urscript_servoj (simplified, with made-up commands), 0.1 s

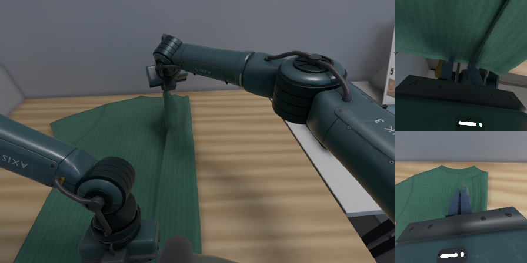R joints 92 -3 -98 45 -110 52 42, 710 49 138, 65 16 -74, 27 -96 3, 4. L joints 106 28 -124 135 -75 59 92, 202 102 31, -35 0 -94, -1 -100 0, 32. Torso joints 347. Base. Head -5 42. Camera 113 -7 462, 74 -7 -67, -9 -100 0
right: servoj([1.6100, -0.0554, -1.7136, 0.7833, -1.9285, 0.9139, 0.7320])
right: rq_move(246)
left: servoj([1.8510, 0.4957, -2.1584, 2.3581, -1.3045, 1.0246, 1.6111])
left: rq_move(181)
set_torso([0.347])
set_base([0.000, 0.000, 0.0000])
set_head([-0.0893, 0.7333])

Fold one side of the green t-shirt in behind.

right: servoj([1.6100, -0.0553, -1.7135, 0.7832, -1.9282, 0.9138, 0.7306])
right: rq_move(255)
left: servoj([1.8961, 0.5366, -2.1220, 2.3542, -1.2322, 1.0789, 1.5513])
left: rq_move(172)
